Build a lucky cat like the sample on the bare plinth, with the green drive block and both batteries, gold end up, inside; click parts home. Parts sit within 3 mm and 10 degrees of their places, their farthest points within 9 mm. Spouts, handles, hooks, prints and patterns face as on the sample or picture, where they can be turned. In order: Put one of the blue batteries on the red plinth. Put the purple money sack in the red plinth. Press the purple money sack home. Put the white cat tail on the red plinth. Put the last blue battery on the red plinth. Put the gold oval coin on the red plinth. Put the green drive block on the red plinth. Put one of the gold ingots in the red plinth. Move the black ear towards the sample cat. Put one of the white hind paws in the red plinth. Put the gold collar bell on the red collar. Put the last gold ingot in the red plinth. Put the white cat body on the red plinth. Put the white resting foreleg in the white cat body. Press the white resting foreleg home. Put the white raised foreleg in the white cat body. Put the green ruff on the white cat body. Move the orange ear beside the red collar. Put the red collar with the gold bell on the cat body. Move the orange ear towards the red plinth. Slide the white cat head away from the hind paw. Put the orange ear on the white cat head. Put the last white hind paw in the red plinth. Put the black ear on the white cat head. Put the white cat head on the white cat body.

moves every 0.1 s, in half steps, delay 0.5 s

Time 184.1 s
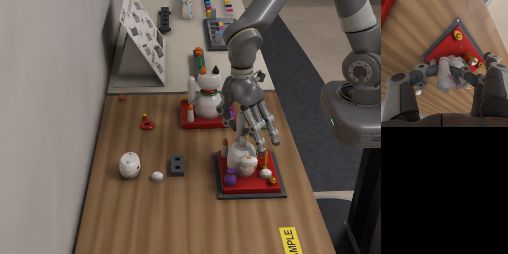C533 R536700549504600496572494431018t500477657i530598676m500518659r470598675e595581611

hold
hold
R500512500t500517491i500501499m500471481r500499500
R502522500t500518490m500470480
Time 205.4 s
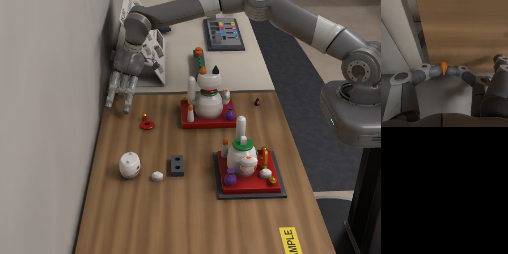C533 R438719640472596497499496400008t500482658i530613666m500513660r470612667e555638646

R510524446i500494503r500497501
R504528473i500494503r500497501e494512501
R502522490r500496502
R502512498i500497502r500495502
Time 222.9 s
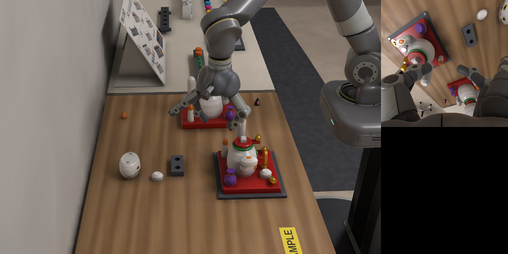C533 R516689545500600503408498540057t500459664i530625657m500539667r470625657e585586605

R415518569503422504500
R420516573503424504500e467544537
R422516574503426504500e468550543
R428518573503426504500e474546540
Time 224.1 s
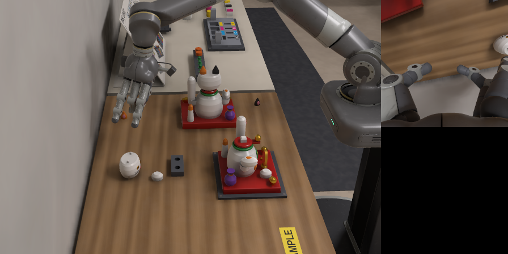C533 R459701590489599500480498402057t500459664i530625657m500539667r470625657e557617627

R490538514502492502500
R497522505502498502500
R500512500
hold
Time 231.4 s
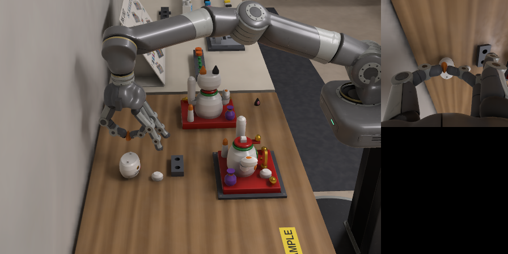C533 R456703548501600499599498484008t500483658i530602674m500514660r470595676e541637596

Re497478509
Re495480509
Re495478509
Re495478509
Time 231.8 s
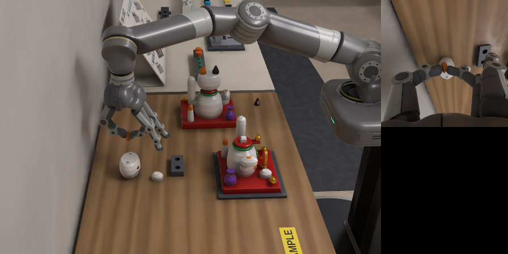C533 R456703548501600499599498484008t500483658i530602674m500514660r470595676e541636597

Re495478509
Re495476509
Re495478507
Re495478507
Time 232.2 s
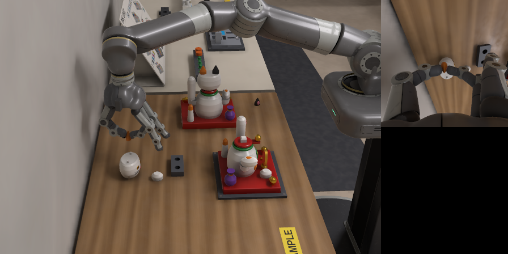C533 R456703548502600500599498484008t500483658i530602674m500514660r470595676e540632598

Re497480505
Re497482505
R500498500e497486505
Re498486500
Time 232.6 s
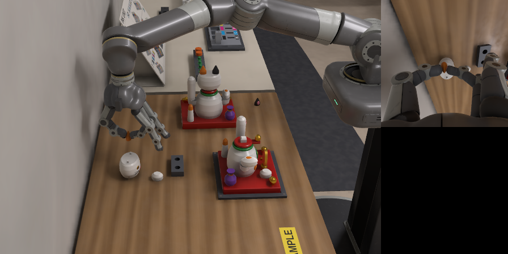C533 R456703548502600499599498484008t500483658i530602674m500514660r470595676e539627600

Re498490502
hold
hold
hold
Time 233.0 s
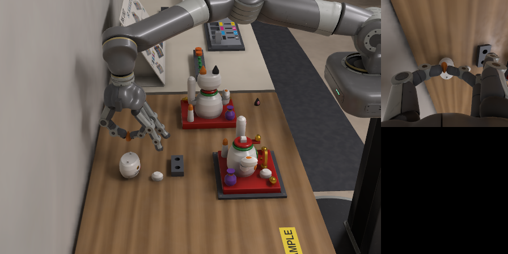C533 R456703548502600500599498484008t500483658i530602674m500514660r470595676e538623601

hold
R500496500
R502484498500498500500
R503478491
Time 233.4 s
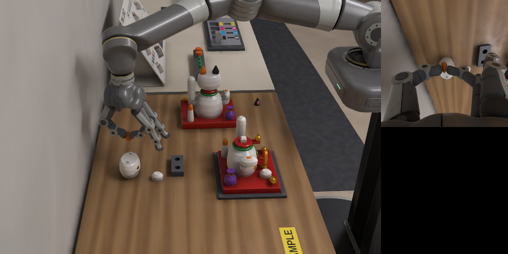C533 R456703548502600499599498484008t500483658i530602674m500514660r470595676e537621601

R505498477500492500500
R507526465500488500500t500507497m500487493
R506536471502490500500
R502528488
R502516498
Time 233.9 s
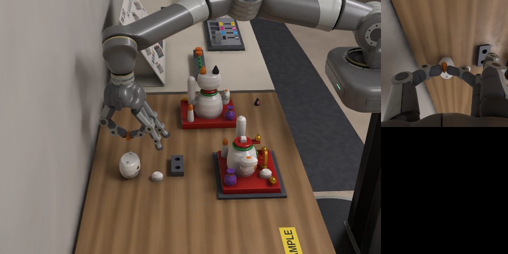C533 R456702548502600499599498485008t500483658i530602674m500514660r470595676e538620601

hold
hold
hold
hold
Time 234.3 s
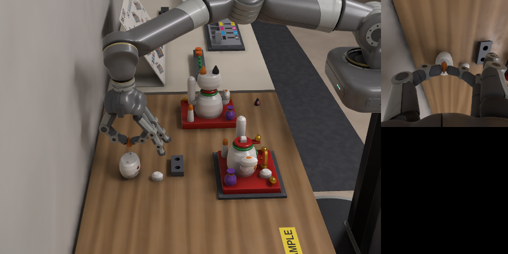C533 R457704543502600500600498491008t500483658i530602674m500514660r470595676e537622597

hold
R502506498499500504500t500509495i500506496m500485491
R503512495497500507500t500510494
R502510498497500505500t500511494m500484490
R500508500498500502500
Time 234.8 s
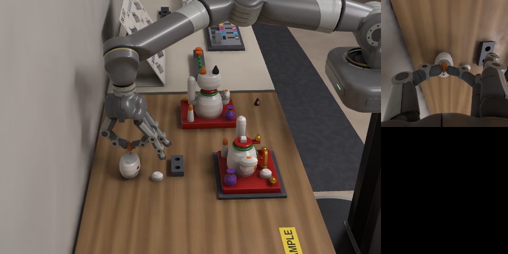C533 R457707542502600500600498492008t500482659i530602674m500514660r470595676e537623596

R500508500
R502508500
R500510500
R500512500
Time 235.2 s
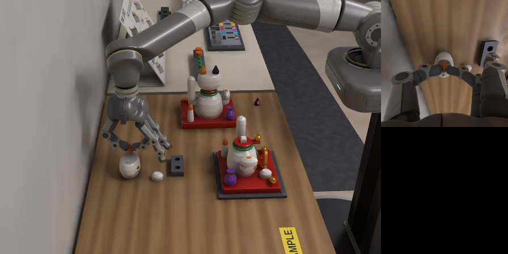C533 R457709541499600499600501492008t500483659i530603674m500514660r470595676e537622599

hold
hold
hold
hold
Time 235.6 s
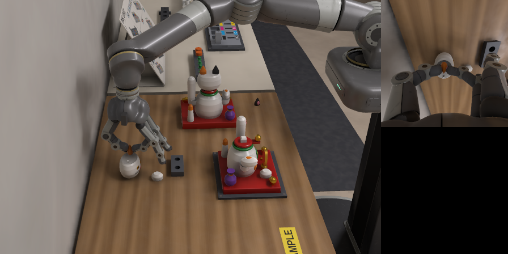C533 R457710541498600499600502492008t500483659i530603673m500514660r470595676e537623600

hold
hold
hold
hold
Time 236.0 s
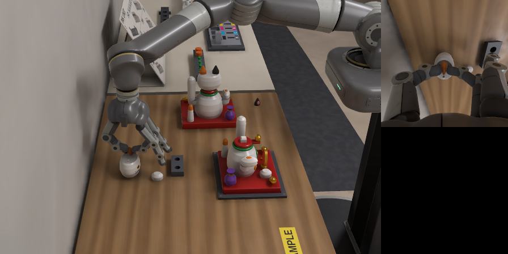C533 R457711541498600499600502492008t500483659i530603673m500514660r470595676e537623600

hold
hold
hold
R500494500
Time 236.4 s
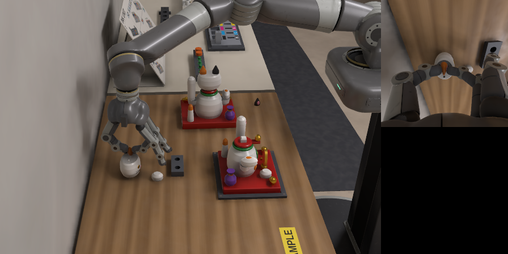C533 R457711541498600499600502492008t500483659i530603673m500514660r470595676e537623600

R500486500
R502480500
R502480500
hold
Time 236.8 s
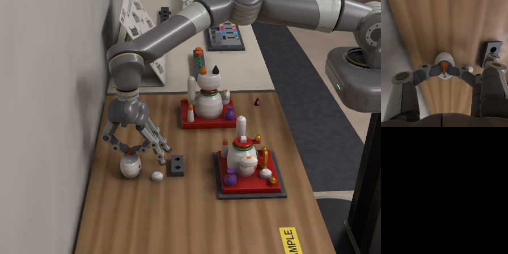C533 R457711541498600499600502492008t500483659i530603673m500514660r470595676e537623600

hold
R500500500
hold
hold
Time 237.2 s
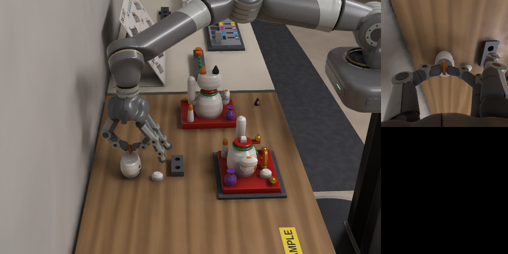C533 R457708541498600499600502492008t500483659i530603673m500514660r470595676e537622600

hold
R504480497
R509462491e505484505
R528468470494500501500
R547490447490500499500
R562508430484500498500
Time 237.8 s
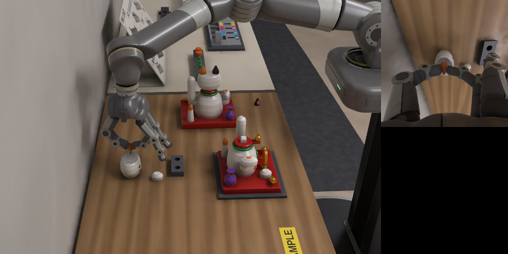C533 R457707541498600499600502492008t500483659i530603673m500514660r470595676e537621600

R574520416476500500500
R578526414474500500500e501524544
R580528413472500500500e495536537
R580530411471500498500e497538531
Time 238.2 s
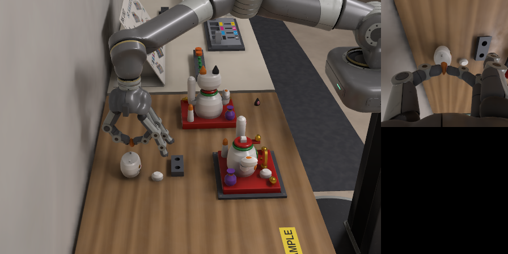C533 R460702538498600497600502492008t500483659i530603673m500514660r470595676e538618602

R578528414471500498500e495544523
R576532416474498500500e494552515
R569536423476498500500
R552540440482500499500
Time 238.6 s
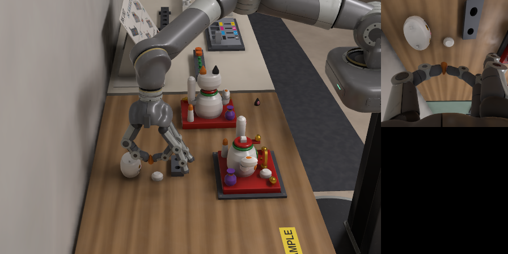C533 R476705520497598482600501491008t500483659i530603673m500514660r470595676e538619608

R535542460490500499500m500484492
R517534481
R505522493
R502510500
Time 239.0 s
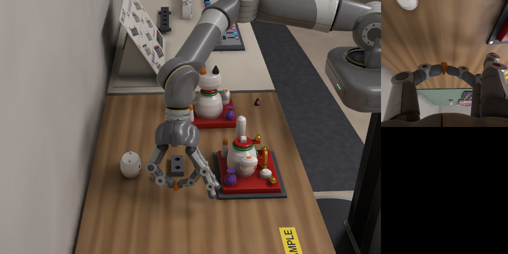C533 R491711503498594465600499491008t500483659i530603673m500514660r470595676e537628613

hold
R500502500
hold
R500502500
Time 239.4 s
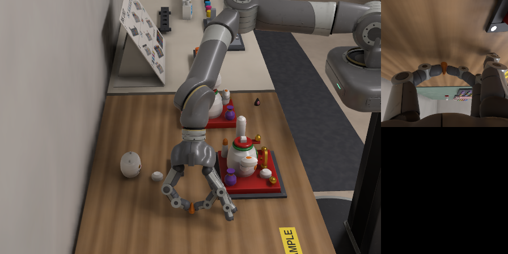C533 R501719491498590456600498492008t500483659i530603673m500514660r470595676e537635611

hold
hold
R500508500500500500500
R500514500500500498500
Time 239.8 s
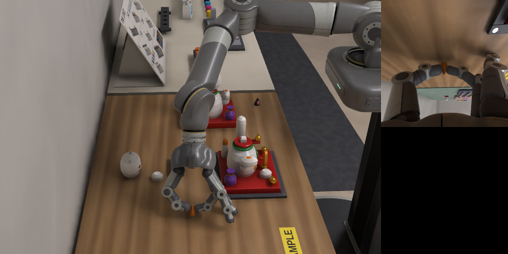C533 R501721491498589455600498492008t500483659i530603673m500514661r470595676e537636611

R500516500
R500518500
R502518500e501514504
R504520499
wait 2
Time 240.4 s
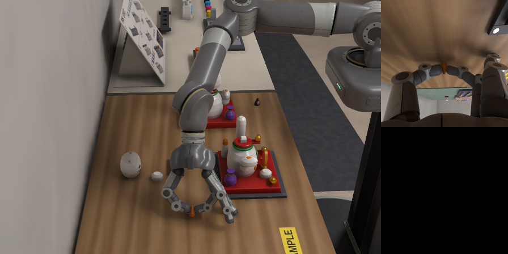C533 R501722491500589455600496492008t500483659i530604673m500514661r470595676e536637611

hold
R500500500500500500500
hold
hold
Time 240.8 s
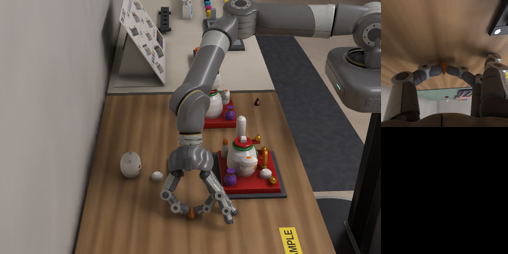C533 R501723491503589455599493492008t500483659i530605672m500514661r470595676e536639610

hold
hold
hold
R500500500500500500500
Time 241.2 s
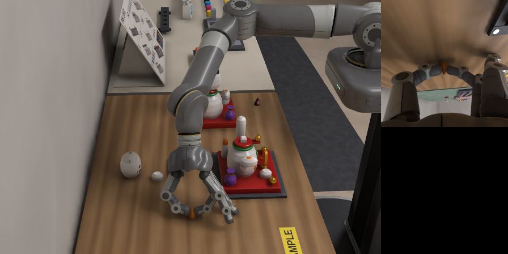C533 R501723491504589455599491492008t500483659i530605672m500514661r470595676e536639610

hold
hold
hold
Rt500509494i500503498m500486491
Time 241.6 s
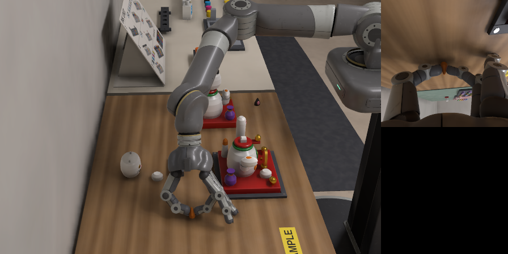C533 R501723490504589455599491492008t500483659i530604673m500514661r470595676e536639610

R500506500501500506500t500504498i500502499m500493497
R502514502499500510500t500499500i500501500m500500501
R502516502499500510500t500498500i500499501m500502500
Rt500496500i500498501m500503500
Rt500495500i500496502m500505499
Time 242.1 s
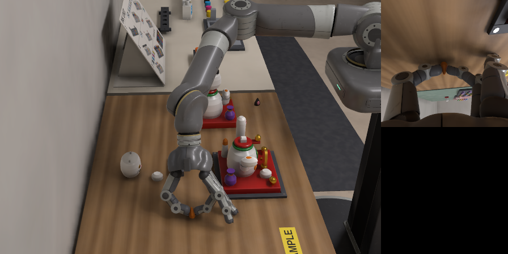C533 R501723490504589455599491492008t500483659i530604673m500514661r470595676e536639610

Rt500491500i500503498m500510500r500511494
Rt500485500i500507495m500517500r500520489
Rt500482505i500508494m500522509
Rt500478515i500513489m500521516r500515491
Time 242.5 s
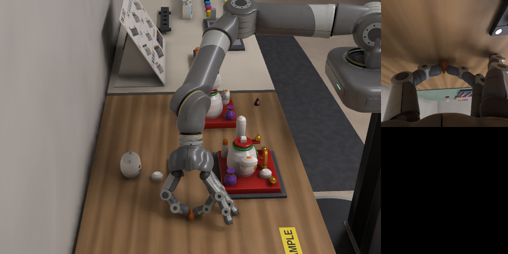C533 R501723490501589455599494491009t500482659i530608670m500514661r470595676e536638610

R502506500t500474516i500512490m500525515r500512491
Rt500476513i500512489m500519509r500510492
Rt500477508i500503497m500518505
Rt500479504i500499501m500512502
